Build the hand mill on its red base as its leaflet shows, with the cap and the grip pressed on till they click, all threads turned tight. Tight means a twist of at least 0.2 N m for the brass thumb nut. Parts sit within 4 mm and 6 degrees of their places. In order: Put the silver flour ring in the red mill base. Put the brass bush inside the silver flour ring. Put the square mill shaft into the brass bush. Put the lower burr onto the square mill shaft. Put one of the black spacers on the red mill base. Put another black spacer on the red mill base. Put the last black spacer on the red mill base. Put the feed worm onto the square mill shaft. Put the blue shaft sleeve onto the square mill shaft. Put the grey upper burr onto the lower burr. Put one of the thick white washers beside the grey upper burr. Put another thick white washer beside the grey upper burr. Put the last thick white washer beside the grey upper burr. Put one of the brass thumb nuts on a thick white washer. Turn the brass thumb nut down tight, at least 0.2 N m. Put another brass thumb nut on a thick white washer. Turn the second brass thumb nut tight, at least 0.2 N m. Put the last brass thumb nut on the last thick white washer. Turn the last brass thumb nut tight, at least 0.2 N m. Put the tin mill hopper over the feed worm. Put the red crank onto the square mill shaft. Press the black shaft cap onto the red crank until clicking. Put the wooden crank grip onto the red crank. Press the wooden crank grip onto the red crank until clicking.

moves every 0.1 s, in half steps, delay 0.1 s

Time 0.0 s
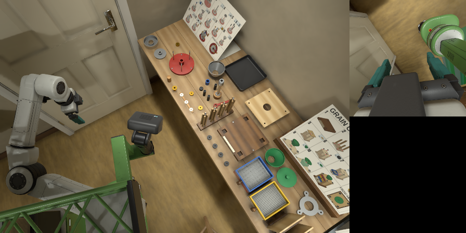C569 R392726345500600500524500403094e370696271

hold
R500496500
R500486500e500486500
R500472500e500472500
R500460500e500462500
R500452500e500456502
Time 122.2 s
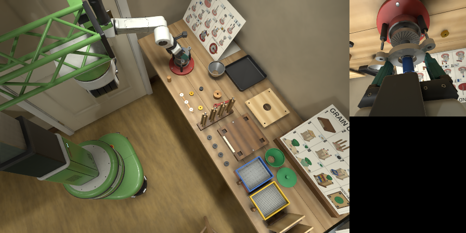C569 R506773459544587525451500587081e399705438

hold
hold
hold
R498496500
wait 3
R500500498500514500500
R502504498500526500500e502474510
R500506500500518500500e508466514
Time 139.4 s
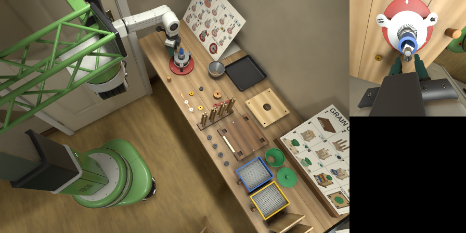C569 R491772464500600500465500406034e413707437

R508418468498506500500e494458514
R514430444498514500500
R522454414500524500500
R531478390500532500500
R533492378500534502500
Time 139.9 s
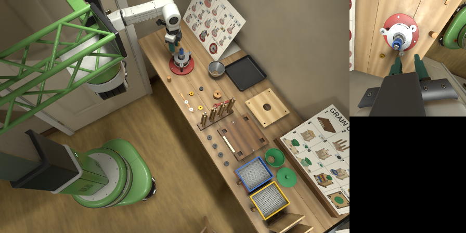C569 R496757447500600500450500413034e413701439

R533498378498534500500e536508506
R533500378498534500500e546506508
R533500376498532500500e556510508
R533500376498532500500e572514506
R533504378498534500500e578514506
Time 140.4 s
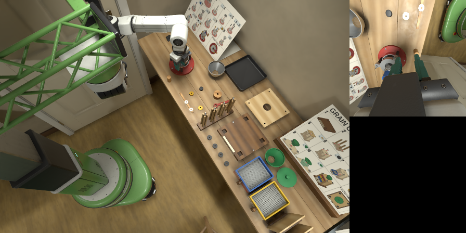C569 R504757414500600500426500432034e427704441

R531518388500534500500
R527536400500532500500
R518558428498520500500
R510576458
R504584482
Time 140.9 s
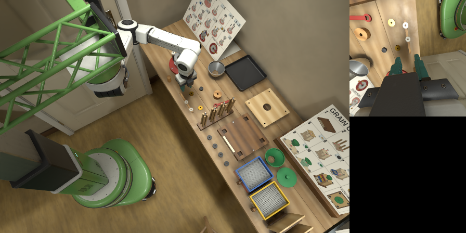C569 R510767392499600500413500450034e442712439

R500588492
R500588498
R500586500
R500572502
R500552502
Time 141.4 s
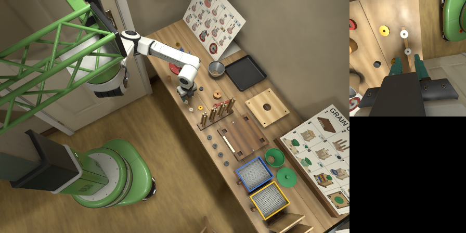C569 R510790391499600499413499450034e440723433

R500526500
R498508498
hold
hold
R502510500
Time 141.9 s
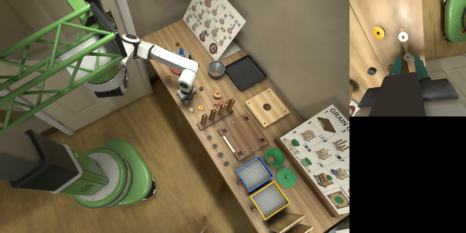C569 R510795391500600500413499450034e440724432

R502520502
R500524500
R498520500
hold
R500502500
